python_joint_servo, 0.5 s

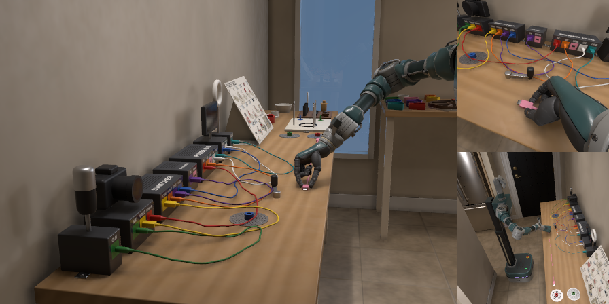R joints 73 53 -107 111 -154 28 -79, 505 -50 14, -5 52 -86, 100 9 0, 5, tips 17 32 125, 16 60 125, 7 44 68, -10 40 60, -21 40 54. Torso joints 741. Base. Camera 268 1391 454, 31 -92 -23, -95 -31 -2
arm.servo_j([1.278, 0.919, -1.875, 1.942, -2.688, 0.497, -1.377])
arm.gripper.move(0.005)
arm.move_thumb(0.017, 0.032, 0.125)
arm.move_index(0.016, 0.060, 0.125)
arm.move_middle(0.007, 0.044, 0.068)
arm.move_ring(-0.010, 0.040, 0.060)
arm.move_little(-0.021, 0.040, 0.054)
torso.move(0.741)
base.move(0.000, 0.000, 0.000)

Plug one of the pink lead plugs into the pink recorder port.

arm.servo_j([1.333, 0.936, -1.885, 1.982, -2.630, 0.520, -1.402])
arm.gripper.move(0.000)
arm.move_thumb(0.017, 0.048, 0.119)
arm.move_index(0.019, 0.045, 0.120)
arm.move_middle(0.007, 0.044, 0.063)
arm.move_ring(-0.010, 0.042, 0.056)
arm.move_little(-0.021, 0.041, 0.051)
